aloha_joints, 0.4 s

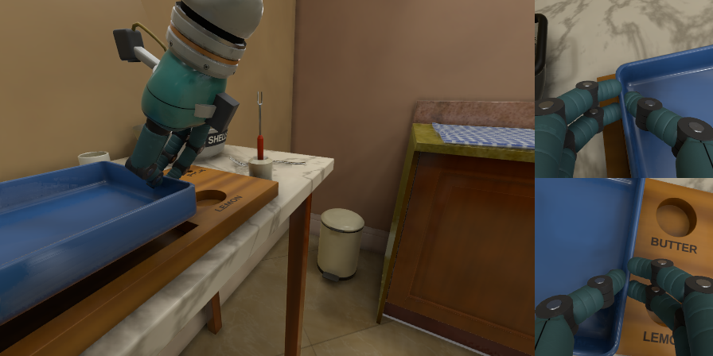R joints 98 75 -91 135 -125 62 -24, 452 -167 980, 56 14 -82, 44 -89 15, 0, tips 0 -6 145, 12 11 145, -12 8 146. L joints 66 36 -56 126 22 -115 164, 477 99 981, 72 16 -67, 5 -98 -18, 0, tips 0 7 145, 12 -10 145, -12 -6 146. Torso joints 479. Base. Head -46 20. Camera 173 -67 1073, 65 -67 -34, -72 -70 0
[1.156, 0.623, -0.969, 2.207, 0.382, -2.014, 2.860, 0.00, 0.000, 0.007, 0.145, 0.012, -0.010, 0.145, -0.012, -0.006, 0.146, 1.711, 1.310, -1.593, 2.363, -2.189, 1.073, -0.425, 0.00, 0.000, -0.006, 0.145, 0.012, 0.011, 0.145, -0.012, 0.008, 0.146, 0.479, 0.000, 0.000, 0.000, -0.801, 0.352]

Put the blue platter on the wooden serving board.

[1.127, 0.641, -1.013, 2.220, 0.303, -1.996, 2.879, 0.00, 0.000, -0.012, 0.133, 0.012, 0.000, 0.141, -0.012, 0.008, 0.139, 1.656, 1.282, -1.600, 2.364, -2.309, 1.070, -0.375, 0.00, 0.000, 0.013, 0.134, 0.012, -0.001, 0.140, -0.012, -0.006, 0.139, 0.479, 0.000, 0.000, 0.000, -0.800, 0.352]
